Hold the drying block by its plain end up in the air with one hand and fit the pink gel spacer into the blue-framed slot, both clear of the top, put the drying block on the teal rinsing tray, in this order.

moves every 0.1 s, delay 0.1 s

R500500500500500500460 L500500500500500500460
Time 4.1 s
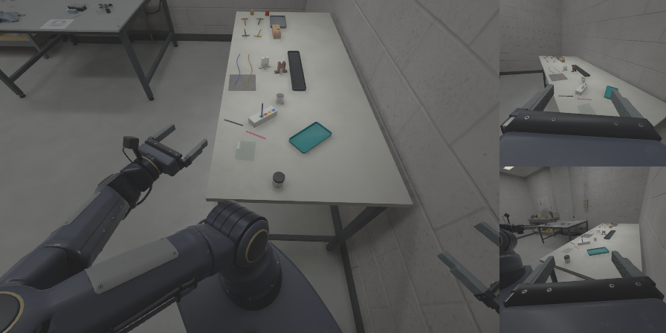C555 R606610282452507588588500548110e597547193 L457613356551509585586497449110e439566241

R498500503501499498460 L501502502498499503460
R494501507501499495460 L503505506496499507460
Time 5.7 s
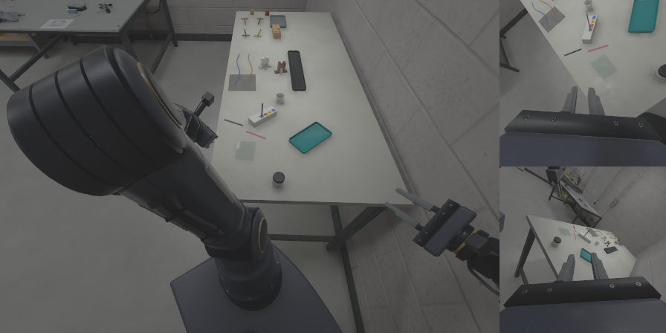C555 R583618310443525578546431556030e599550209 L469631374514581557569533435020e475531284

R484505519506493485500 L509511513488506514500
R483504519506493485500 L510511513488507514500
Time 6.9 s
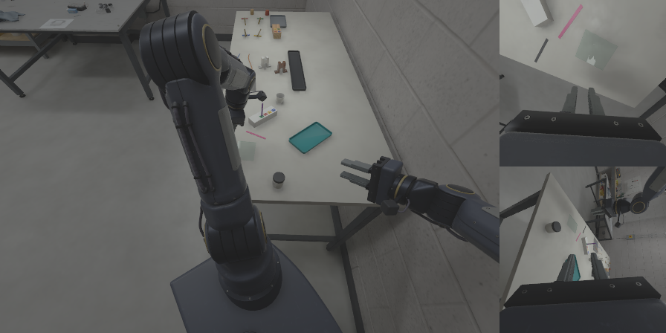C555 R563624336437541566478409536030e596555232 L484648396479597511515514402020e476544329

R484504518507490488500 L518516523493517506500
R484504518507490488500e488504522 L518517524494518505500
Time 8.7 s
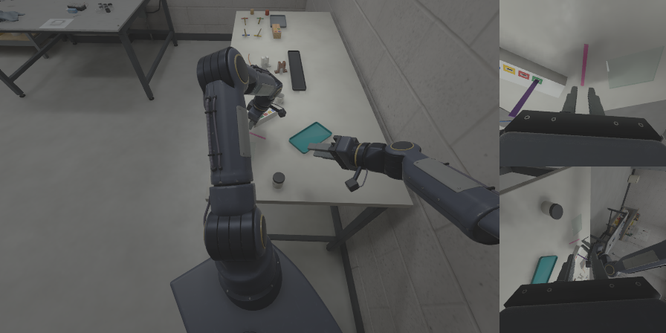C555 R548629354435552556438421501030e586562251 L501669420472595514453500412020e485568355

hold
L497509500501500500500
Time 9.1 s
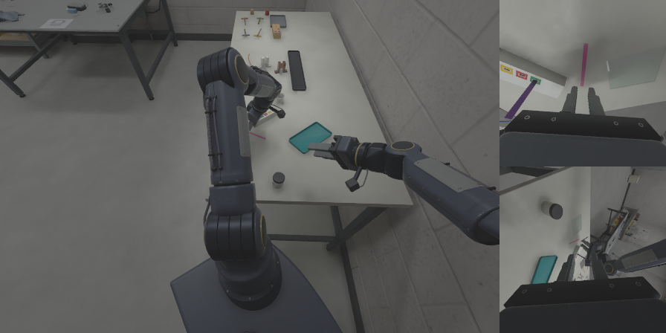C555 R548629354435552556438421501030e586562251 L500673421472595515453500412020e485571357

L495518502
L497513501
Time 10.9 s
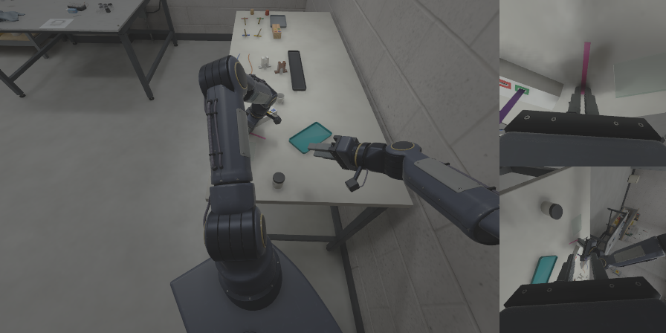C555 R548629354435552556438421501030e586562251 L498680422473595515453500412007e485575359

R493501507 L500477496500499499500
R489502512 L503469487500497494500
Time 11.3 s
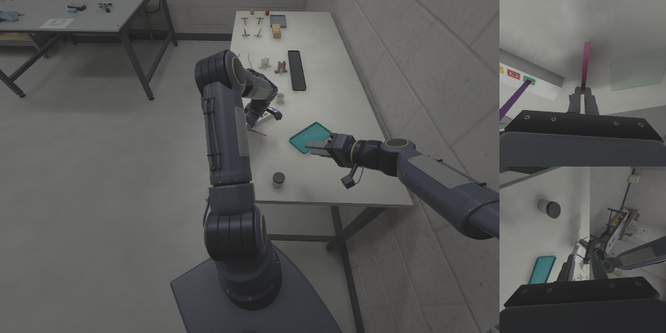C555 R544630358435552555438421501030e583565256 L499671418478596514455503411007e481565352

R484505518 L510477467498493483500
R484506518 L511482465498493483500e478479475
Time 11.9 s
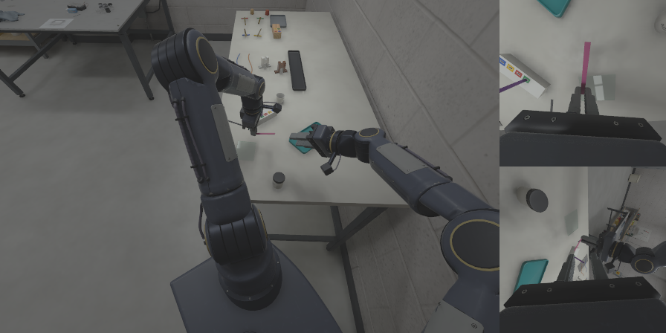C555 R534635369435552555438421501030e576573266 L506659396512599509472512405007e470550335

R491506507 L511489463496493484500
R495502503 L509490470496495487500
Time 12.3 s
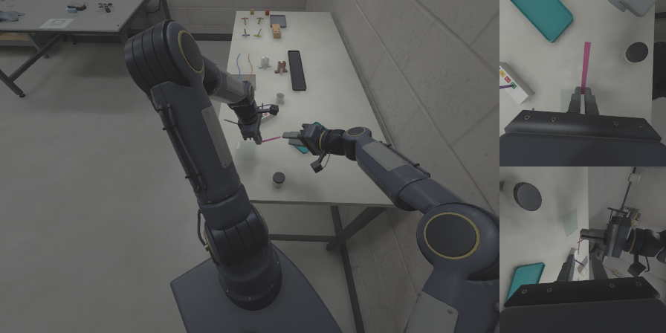C555 R531637373435552555438421501030e574575268 L510655383531595506484511402007e468545326

hold
hold
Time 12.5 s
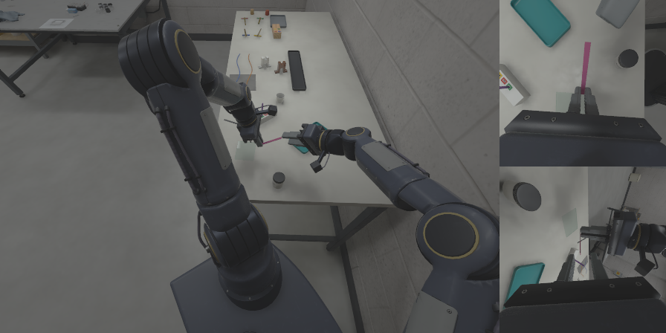C555 R531637373435552555438421501030e574575268 L510654381534594505485511402007e467545326

R500499498
R499500499
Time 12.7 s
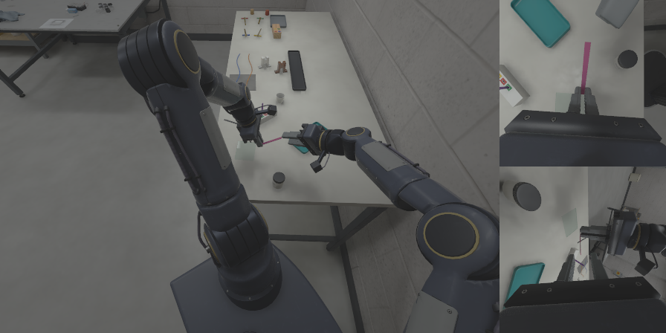C555 R531637372435552555438421501030e574575268 L510654381534594505485511402007e467545326

R496504503
R492510508500499501500
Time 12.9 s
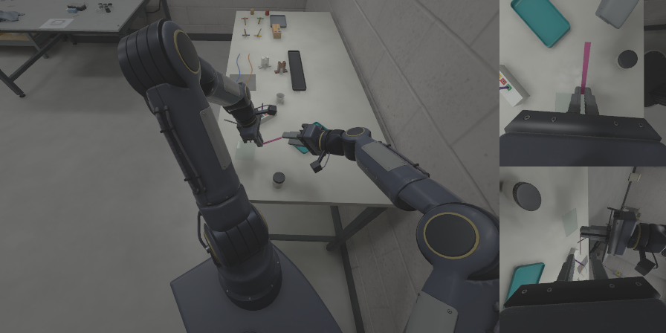C555 R531638373435552555438421501030e574576269 L510654381534594505485511402007e467545326

R489512510
R487512510
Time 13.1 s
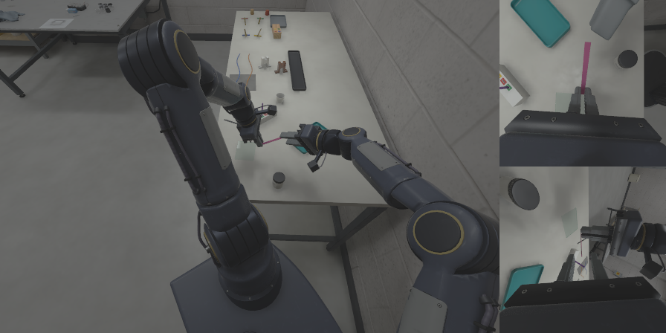C555 R528641376434551555439421501030e572580271 L510655381534594505485511402007e467545326

R489508508500500500500
R492505505
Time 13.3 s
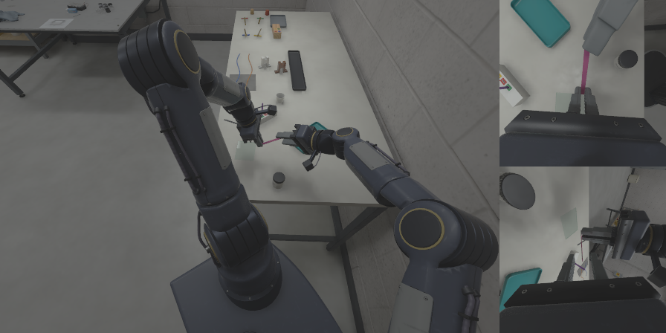C555 R526643378434552554439421501030e570582273 L510654381534594505485511402007e467545326

R496502502
hold
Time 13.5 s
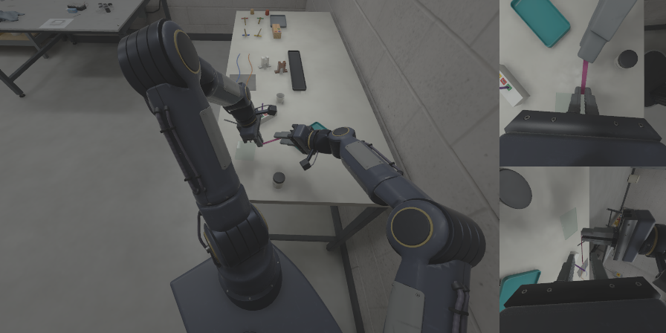C555 R525644379434552554439421501030e569584274 L510654381534594505485511402007e467545326

hold
R500498498500500500470
hold
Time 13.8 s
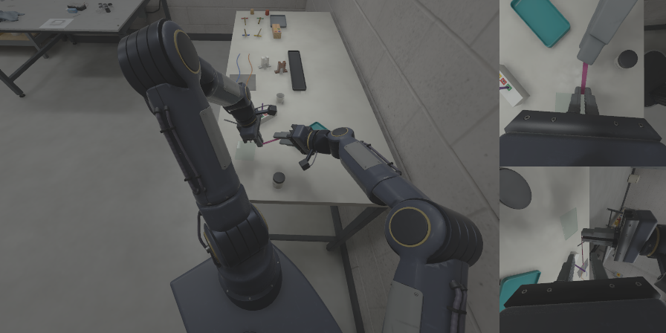C555 R525644379434552555439421501030e569584274 L510654381534594505485511402007e467545326

hold
R499499499
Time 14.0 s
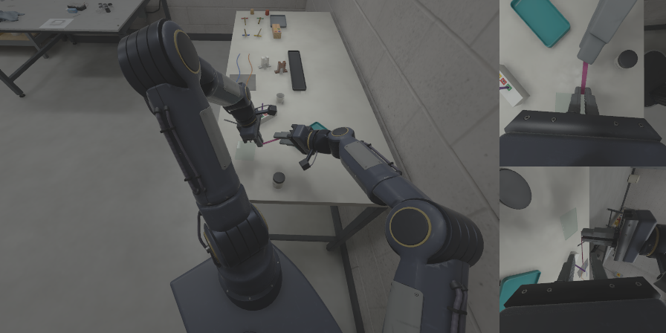C555 R525644379434552554439421501015e569583274 L510654381534594505485511402007e467545326

hold
hold
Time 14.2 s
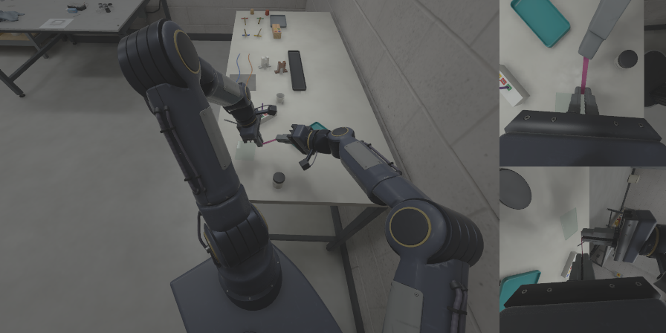C555 R525644379434552554439421501001e569584274 L510654381534594505485511402007e467545326

hold
hold
L500499498500500500521
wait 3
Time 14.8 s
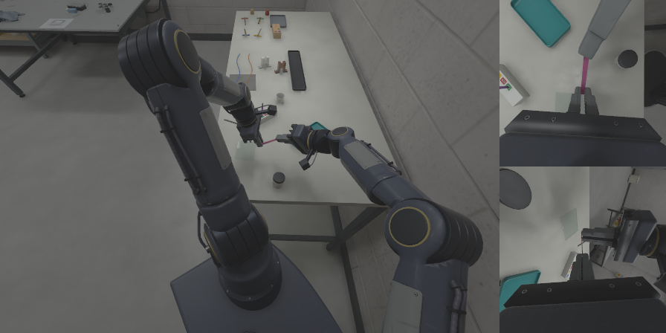C555 R525644379434552554439421501000e569583274 L510654381534594505485511402007e467545326

hold
hold
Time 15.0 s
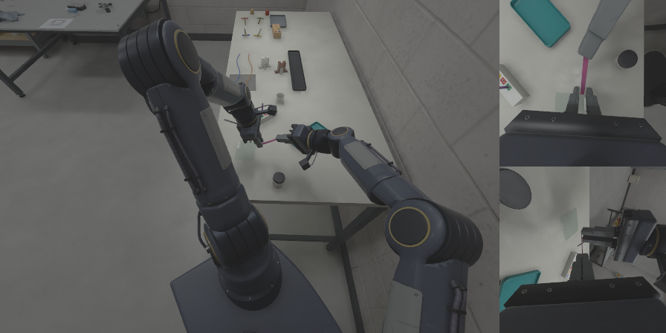C555 R525644379434552554439421501000e569584274 L510654381534594505485510402026e467545326

hold
hold
R504496497 L493498500
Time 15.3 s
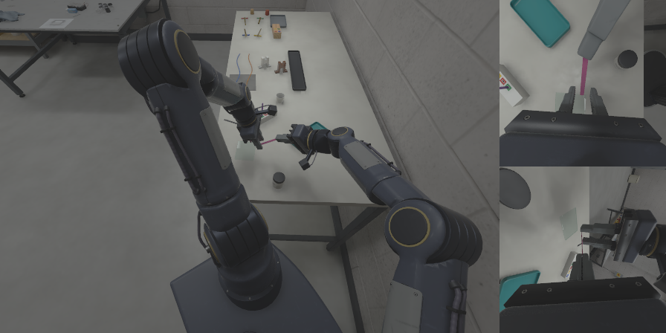C555 R525644379434552554439421501000e569584274 L510654381534594505485510402028e467545326

R512490496 L483496502
R519483492501498497500 L478499512500495499500
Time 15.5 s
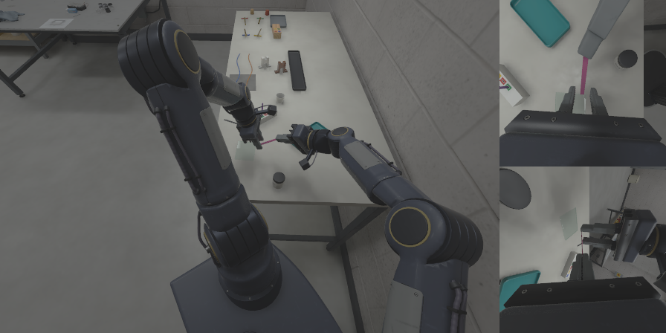C555 R526643378434552554439421501000e570582273 L508654381534594505485510402028e467545325

R522480486503495494500 L481506528499488499500e487515515
R520480483504492490500 L488511539499483498540
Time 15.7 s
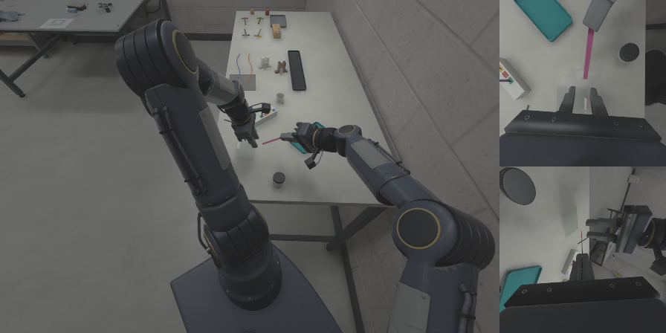C555 R531639377434553554437423499000e572579271 L503654385535594506491510401028e464547328

R515484481505490487500 L494513544499481498540
R508487480506488486500 L497511544499481498540
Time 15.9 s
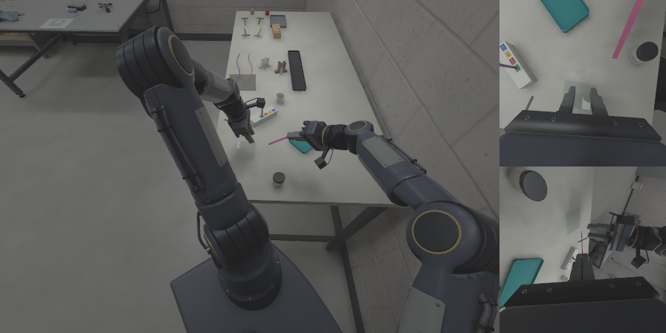C555 R535635373435556551431428492000e573574268 L501657394535593510504509400028e463552334

R507488480506487486500 L500507544499480498540
R506488480505487487500 L502501543499480497500
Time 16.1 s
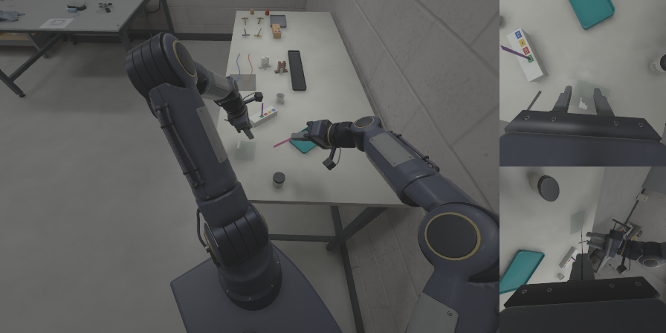C555 R537632369437561548425436482000e573570266 L501660404535593513518507402056e463556339

R507488480505486487500 L504496544499480497500
R507489480505486487500e494486492 L504496542499481496500
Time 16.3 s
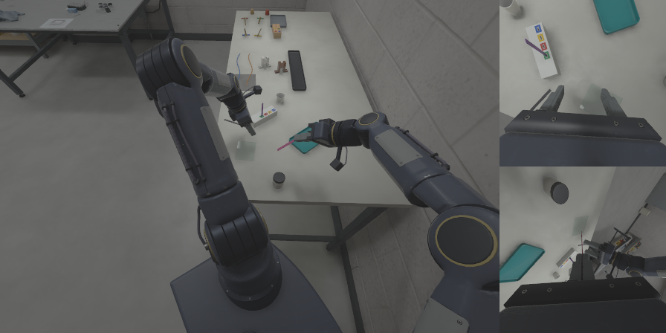C555 R538630365439565545421445472000e573567263 L502660414535592518533505406075e465560343

R507489480505485487500 L503501540499481496500
R506488480505485487500 L500508533500483496500e504521518
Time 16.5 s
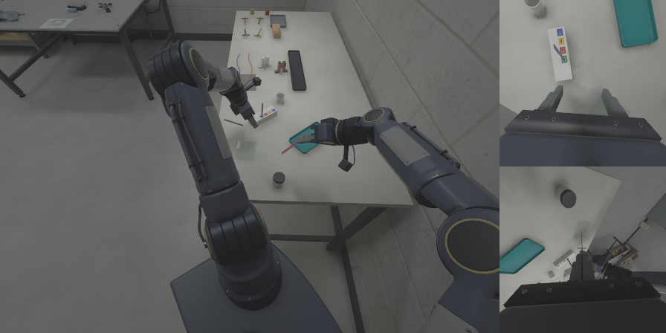C555 R540628361441569541420454462000e572563261 L502660423535591521546503411075e467564348

R506488480504485488500 L499513523500487497500e501519515
R506488480504485488500 L498512512500492498500
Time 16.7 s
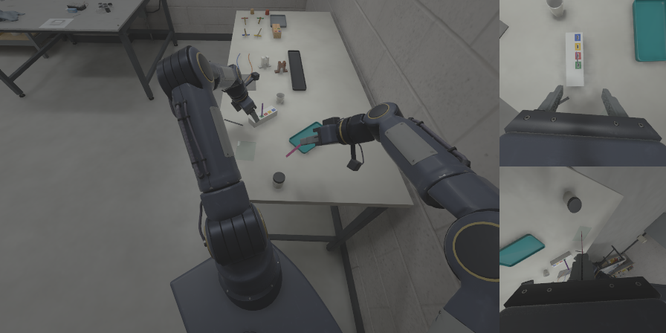C555 R541625357443573537421463451000e571560259 L502662430534591525556501417075e467568351

R507489480504484489500
R507488479504484489500 L500500500501499500500
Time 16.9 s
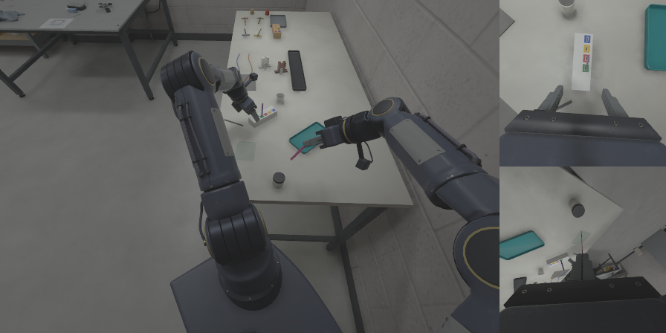C555 R543623353446577533424472441000e571558257 L502665432534590526560500420075e468570352

R507489480504484490500
R507488481503483490500
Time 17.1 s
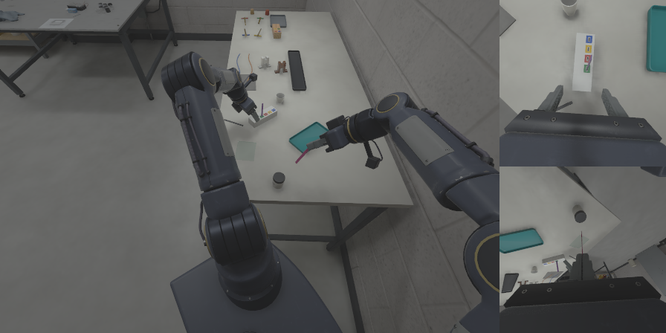C555 R544621349448580529430479432000e571556254 L502665432534590526560501420075e468570352

R507489480503483490500 L499499498
R507487480503483490500
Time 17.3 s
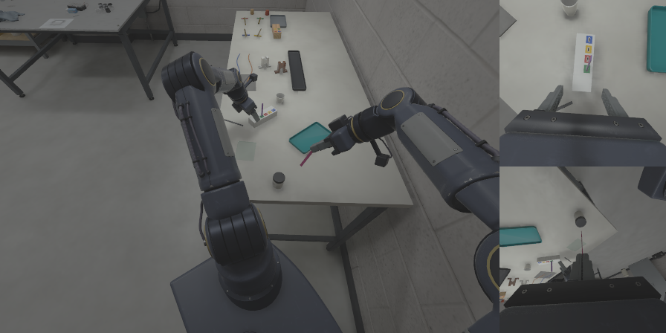C555 R546619345451584524438486423000e571554253 L502665432534590527560501420075e468570352

R507488480502483491500
R507488480502482492500
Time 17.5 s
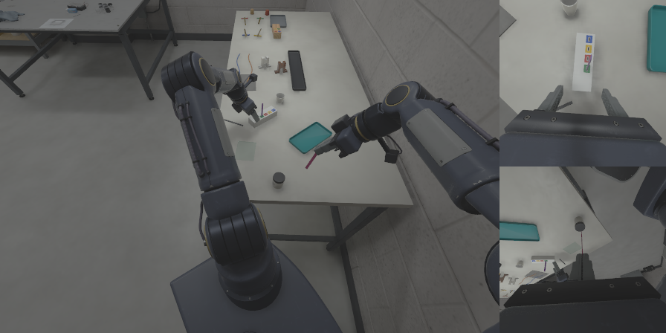C555 R548616341454587520448492415000e571553251 L502665432534590527560501420075e468570352

R507489480502482492500
R507489482502484493500 L500499499
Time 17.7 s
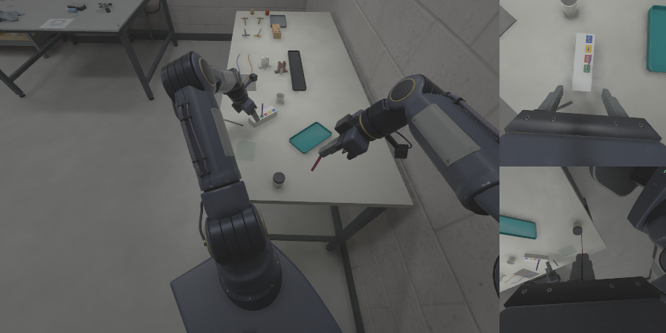C555 R549614337457589516459496409000e571551249 L502665432534590527560501420075e468570352

R505490484501486494500
R504493489501491496500
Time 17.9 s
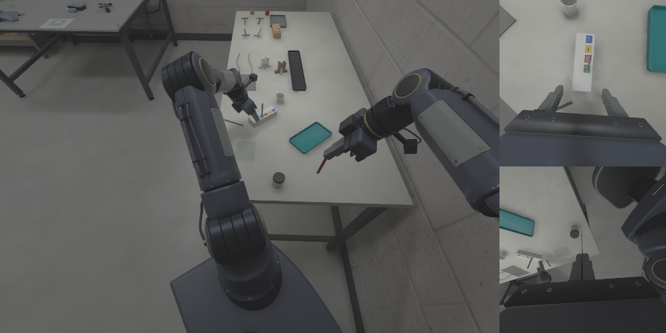C555 R551612334460591512470499405000e571550248 L502665432534590527560501420075e468570352

hold
R500500497
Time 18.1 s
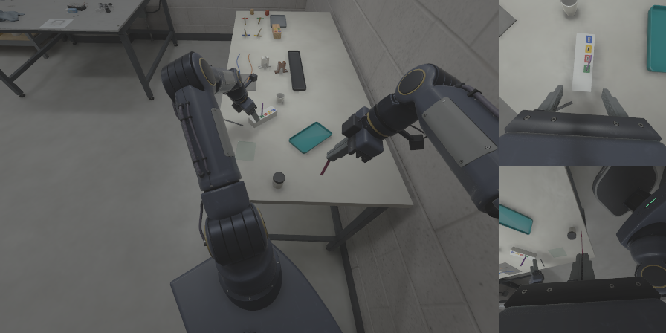C555 R551610332461592510475501403000e571550247 L502665432534590527560501420075e468570352

hold
hold
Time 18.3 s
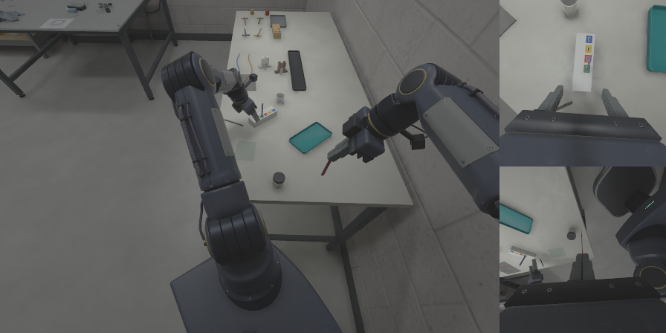C555 R551611332461592510475500403000e571550247 L502665432534590527560501420075e468570352

hold
L503508502
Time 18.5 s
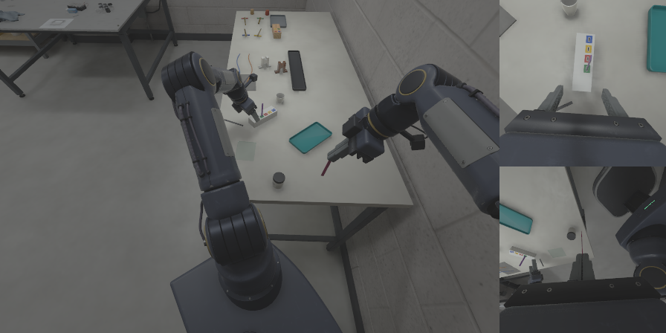C555 R551611332461592510475500403000e571550247 L502665432534590527560501420075e468570352

L506518505
L509523506
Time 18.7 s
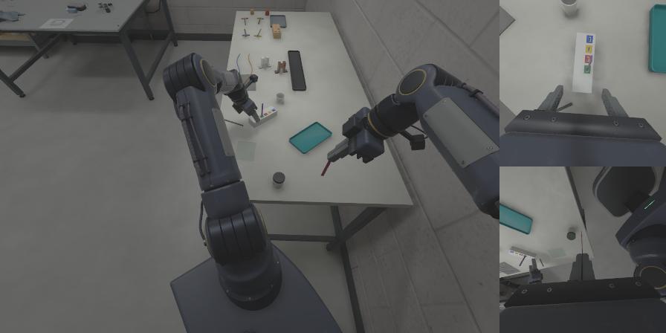C555 R551611332461592510475500403000e571550247 L504669434534590526560501420075e469573354

R500499499500499500500 L509523506
L507519505
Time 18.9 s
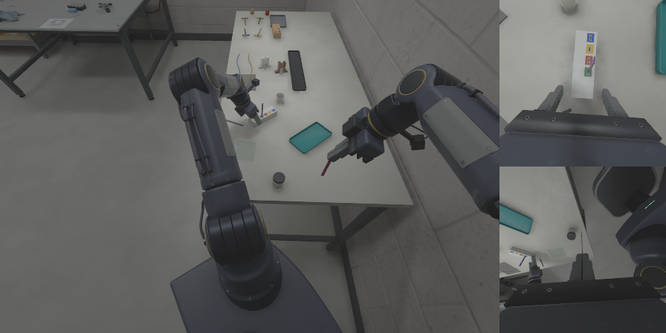C555 R551611332461592510476500403000e571550247 L506674435534590526560501420075e470577357

L506515504
L503507502
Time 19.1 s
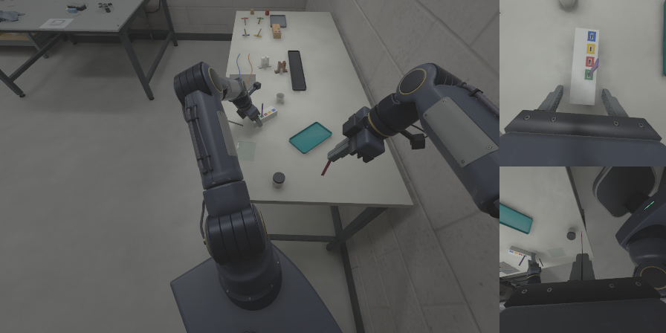C555 R552610332461592510476500403000e571550247 L507678436534590526560501420075e471579358

hold
R499499498 L500498499
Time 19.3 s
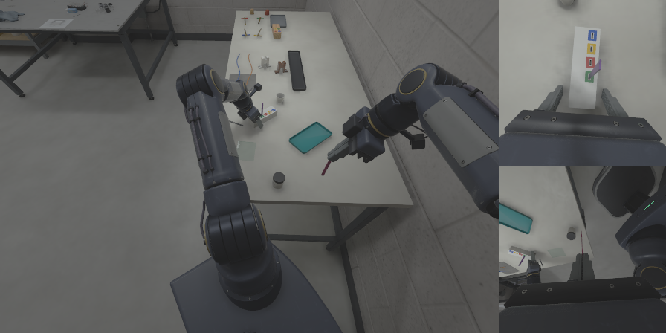C555 R552611332461592510476500403000e571550247 L507679437534590526560501420075e471580359

L500499498501500500460
L500499499501500500460
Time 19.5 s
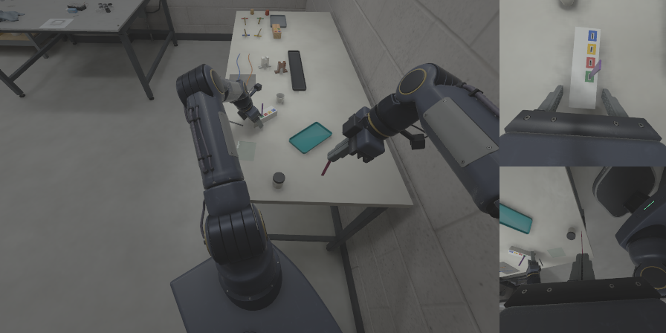C555 R551610332461592510476500403000e571550247 L507679437534590527560501420075e471580359

L500498499500500500460
L500498499500500500460
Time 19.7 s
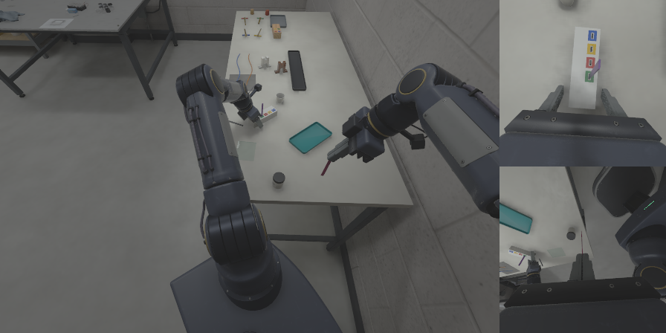C555 R551610332461592510476500403000e571550247 L507678437534590527560501420058e471580359

L500499499500500500460
L500499498500500500460
